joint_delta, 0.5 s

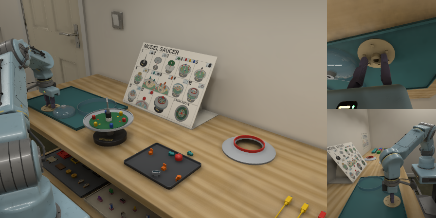R joints -66 59 -22 58 -1 78 21, 427 564 26, 0 0 -100, -6 100 0, 32. Torso joints 430. Base. Camera -133 -666 552, 67 62 -41, 68 -74 0

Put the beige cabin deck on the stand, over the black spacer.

R500500500500500500500468
